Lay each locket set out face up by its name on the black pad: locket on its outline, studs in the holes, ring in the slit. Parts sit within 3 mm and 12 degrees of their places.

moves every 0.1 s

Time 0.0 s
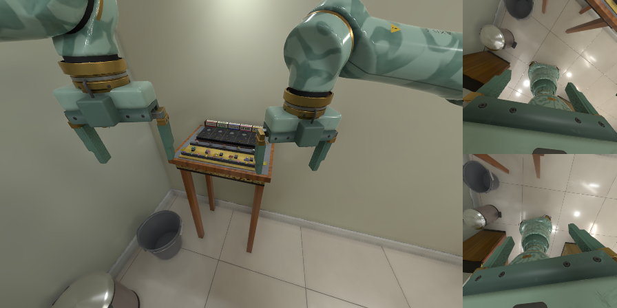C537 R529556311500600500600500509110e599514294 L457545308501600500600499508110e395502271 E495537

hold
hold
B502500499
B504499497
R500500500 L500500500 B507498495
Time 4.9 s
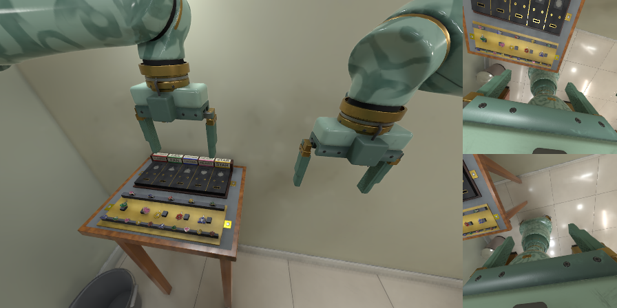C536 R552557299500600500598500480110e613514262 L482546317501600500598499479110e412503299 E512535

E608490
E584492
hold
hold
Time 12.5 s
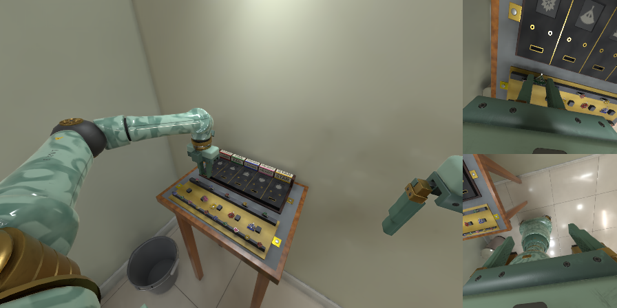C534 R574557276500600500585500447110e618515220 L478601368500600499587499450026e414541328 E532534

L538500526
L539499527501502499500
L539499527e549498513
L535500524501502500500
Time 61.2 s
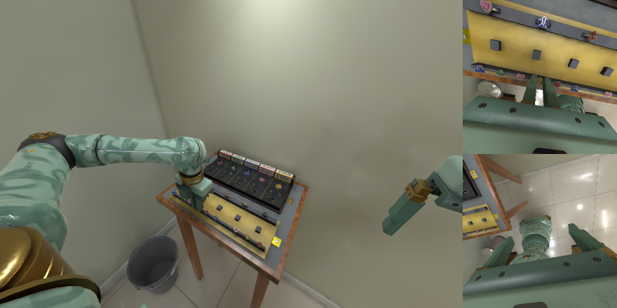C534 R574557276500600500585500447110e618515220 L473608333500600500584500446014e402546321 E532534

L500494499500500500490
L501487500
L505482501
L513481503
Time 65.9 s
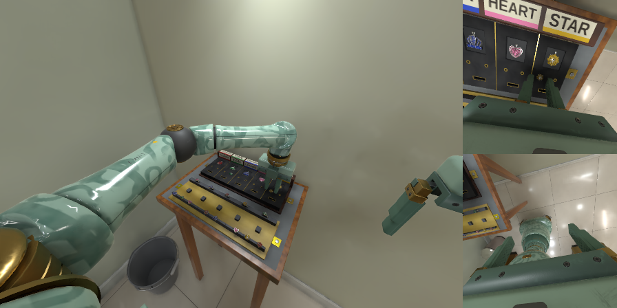C534 R574557276500600500585500447110e618515220 L538604350500600500584499446026e467548334 E532534

L490486483
L484491474
L479496465
L476499460
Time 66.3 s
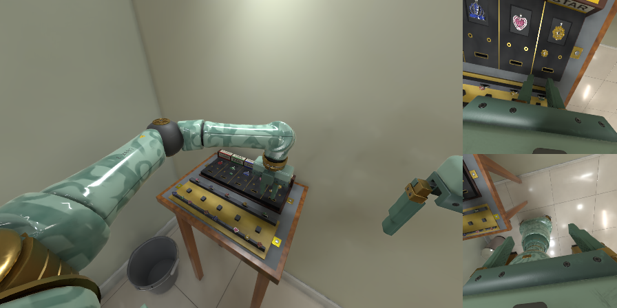C534 R574557276500600500585500447110e618515220 L531601338501600500584500446026e459544336 E532534

L474499457
L473499456
L473500456499500500500
L473500456
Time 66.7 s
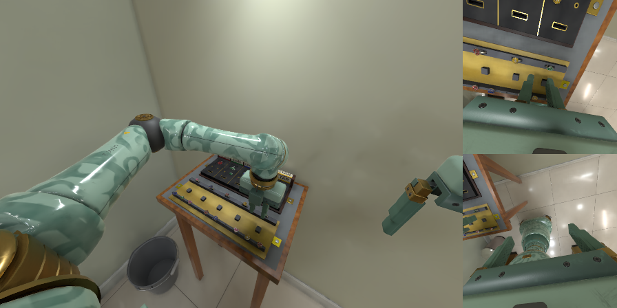C534 R574557276500600500585500447110e618515220 L520601320501600500584499446026e449542336 E532534

L476501460
L481504467
L486507476
L493508488e498508500
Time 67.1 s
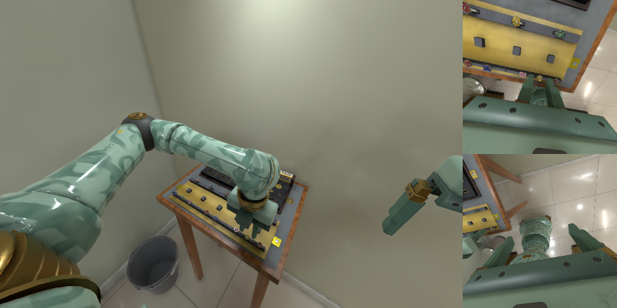C534 R574557276500600500585500447110e618515220 L513603308501600500584499446026e446541336 E532534

L497506495
hold
L500500499
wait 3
L500503499
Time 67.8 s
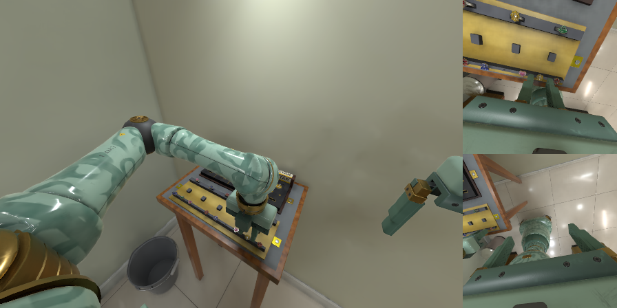C534 R574558276500600500585500447110e618515220 L512604308500600500584499446026e445543336 E532534

L500506499
L500508499
L500507500
L500504500
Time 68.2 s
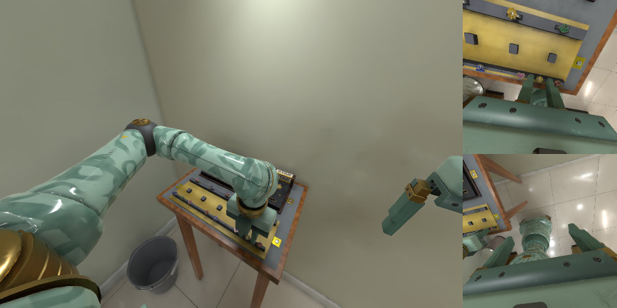C534 R574558276500600500585500447110e618515220 L513607308500600499584499446026e446545336 E532534

L499502500
hold
L500500500500500500484
hold
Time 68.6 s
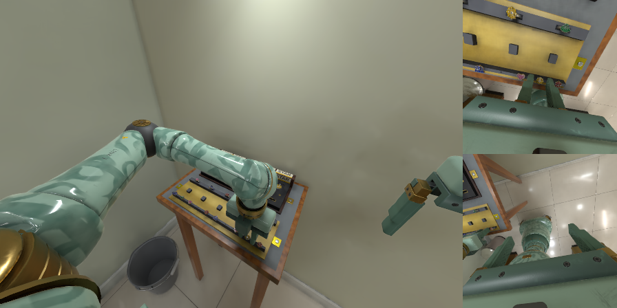C534 R574558276500600500585500447110e618515220 L512608308500600499584499446018e446545336 E532534

hold
hold
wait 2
L500500499500500500490
hold
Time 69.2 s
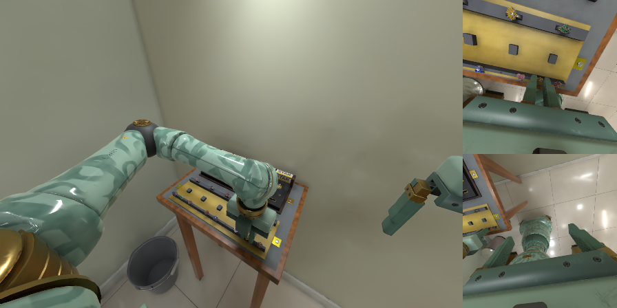C534 R574558276500600500585500447110e618515220 L513608308500600500584500446014e446545336 E532534

hold
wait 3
L500493499
L500487500
L503482504
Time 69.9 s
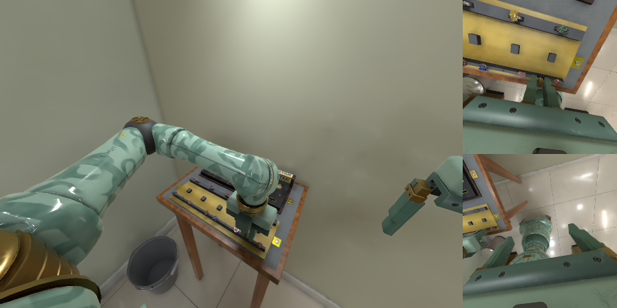C534 R574558276500600500585500447110e618515220 L513605308500600500584499446014e446543336 E532534

L507482508
L515487516
L521493524
L526497531
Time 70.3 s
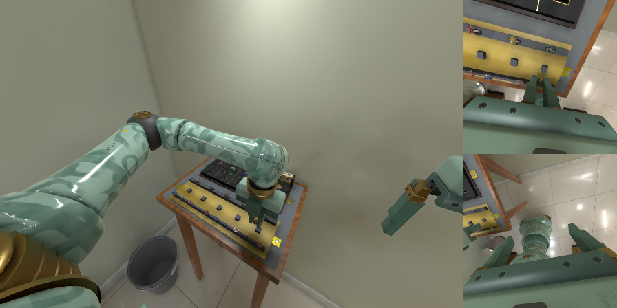C534 R574558276500600500585500447110e618515220 L520600316500600499584499446014e449540336 E532534

L529499534
L530500535501500499500
L530500535e523508498
L530500536e526509497
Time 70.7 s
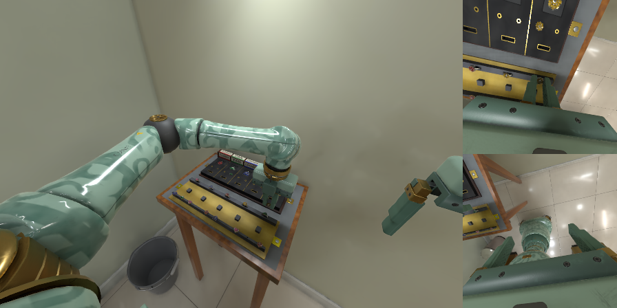C534 R574557276500600500585500447110e618515220 L532600331500600499584499446013e458542336 E532534

L530500536
L527500532
L523501527
L517502520
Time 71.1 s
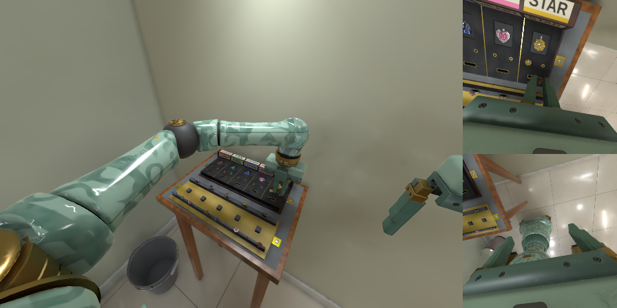C534 R574557276500600500585500447110e618515220 L543600344500600499584499446013e469544334 E532534

L512504515
L506505508
L502503502
L500501499
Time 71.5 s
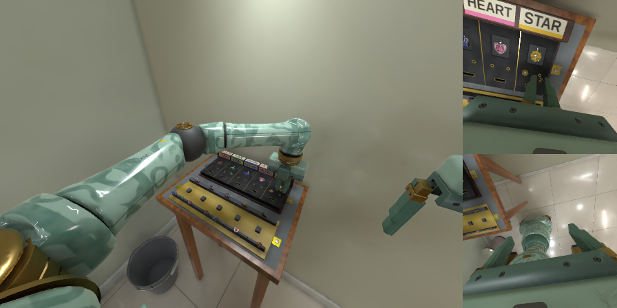C534 R574557276500600500585500447110e618515220 L545602346501600500584499446013e473545332 E532534

hold
hold
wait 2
L500504500
L500509500
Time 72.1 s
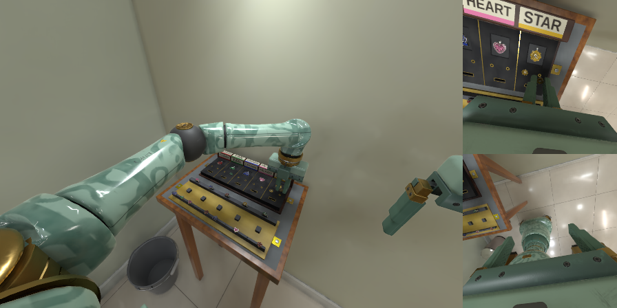C534 R574557276500600500585500447110e618515220 L545602346501600500584499446013e473546332 E532534

L499509499
L499506499
L499504499
L500504500
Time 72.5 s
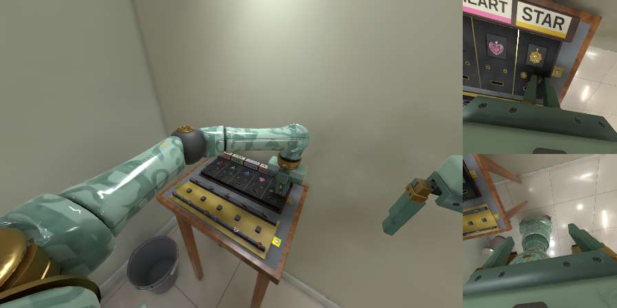C534 R574557276500600500585500447110e618515220 L545606346501600500584499446013e473548332 E532534

L500504500
L500504499
L500503499
L500502499
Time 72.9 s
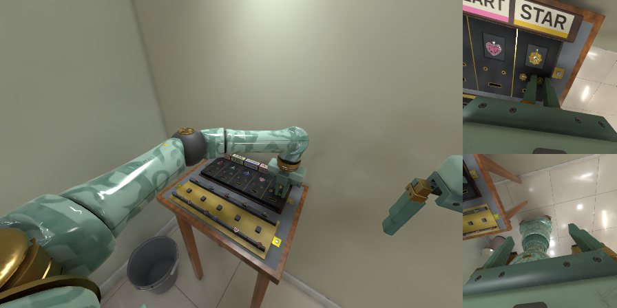C534 R574557276500600500585500447110e618515220 L545607346501600500584499446014e474549332 E532534

hold
hold
L500500499500500500510
L500500499500500500504
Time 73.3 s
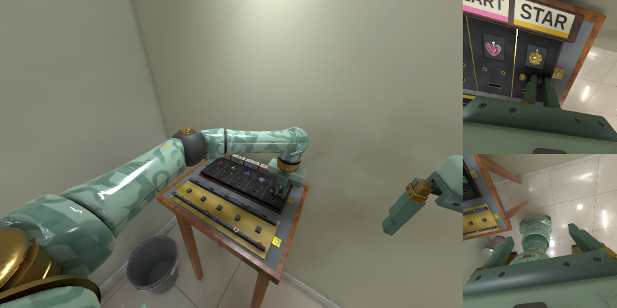C534 R574557276500600500585500447110e618515220 L545608346501600500584499446018e474549332 E532534

L500499500
L499495500
L499490499500500500508
L497485494
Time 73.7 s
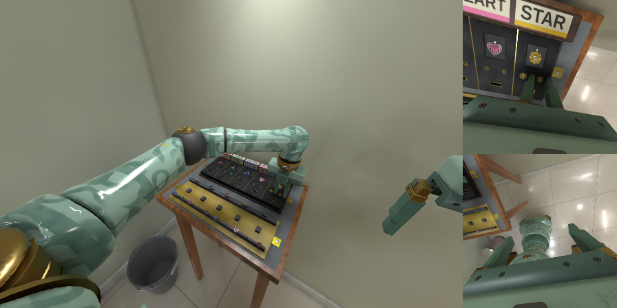C534 R574557276500600500585500447110e618515220 L545606346501600500584499446026e473548332 E532534

L493484488
L487488479
L482493469
L478498462
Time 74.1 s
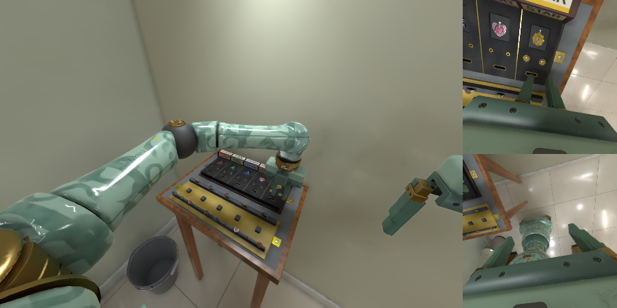C534 R574557276500600500585500447110e618515220 L540601338501600500584499446026e467544334 E532534

L476499458
L474500456
L474499456
L474499455
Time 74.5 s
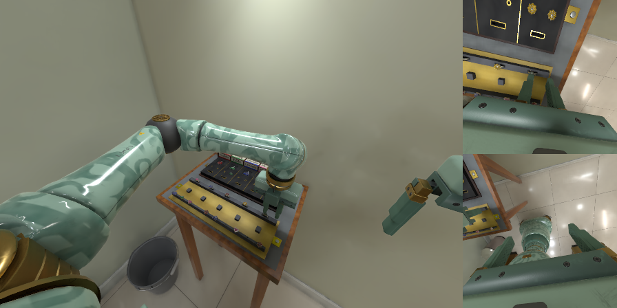C534 R574557276500600500585500447110e618515220 L530601320501600500584499446026e459541336 E532534

L476500456e490497501
L479503462
L483506471
L490508483
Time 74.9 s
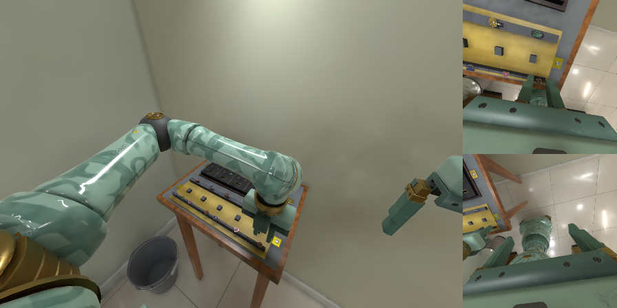C534 R574558277500600500585500447110e618515220 L521602305501600500584499446026e456541336 E532534

L496507492
L499504497
hold
hold
hold
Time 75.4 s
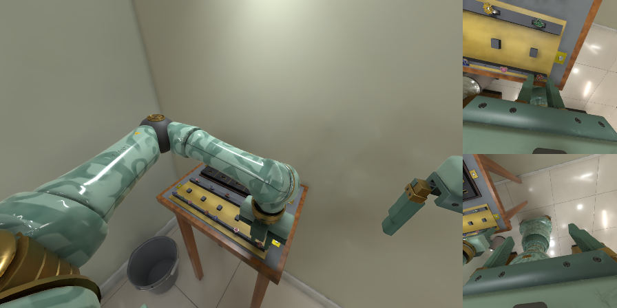C534 R574558276500600500585500447110e618515220 L520604303500600500584499446026e456542336 E532534

hold
L500504500
L499507499
L499507499
L500506500
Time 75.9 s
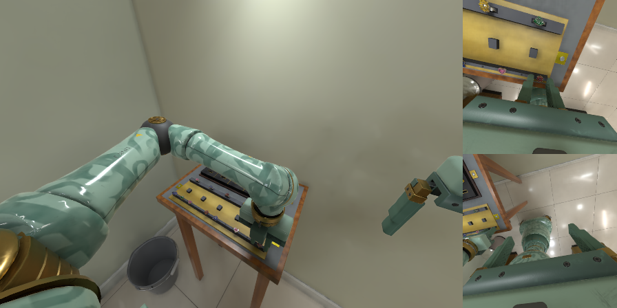C534 R574558276500600500585500447110e618515220 L520607303500600500584499446026e456543336 E532534

L500504500
L500502499
hold
hold
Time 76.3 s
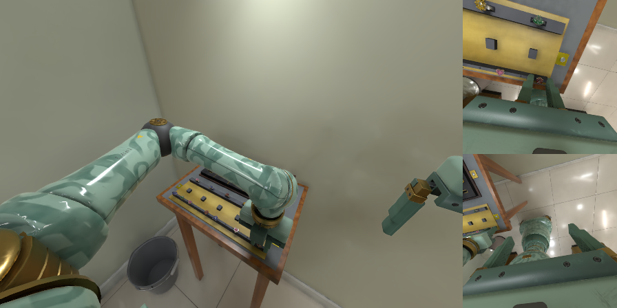C534 R574558276500600500585500447110e618515220 L520608303500600500584499446026e456544336 E532534

L499500500500500500483
hold
hold
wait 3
L500493500500500500490
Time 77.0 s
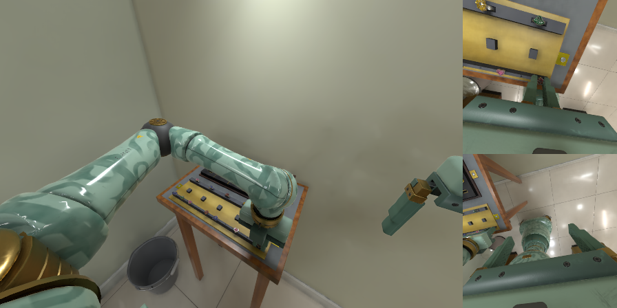C534 R574558276500600500585500447110e618515220 L520608303500600500584499446012e456544336 E532534

L500487501
L498482505
L495482511
L490487522
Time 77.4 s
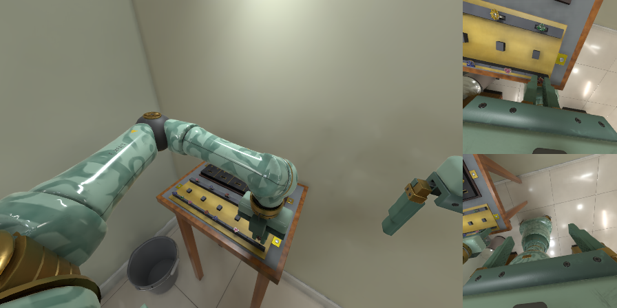C534 R574558276500600500585500447110e618515220 L519602305501600499584499446012e453540336 E532534

L486493533
L482498541
L480499545e467508499
L480500547
